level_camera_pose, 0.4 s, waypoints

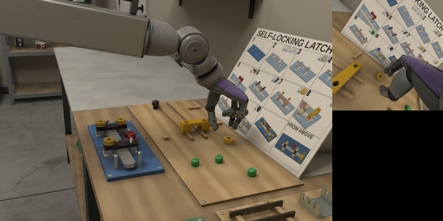R 153 318 762, 0 100 0, 94 0 35, 34, tips 15 23 122, 24 72 123, 7 72 123, -8 32 78, -18 32 70. Base. Camera 376, 1 35 94, 100 -3 0
R538579440500600500594500535034t500500500i500500500m500500500r500500500l500500500 B500500500

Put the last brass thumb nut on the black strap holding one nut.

R542588444500600500594500535035t500499500i500501499r500500499l501500500
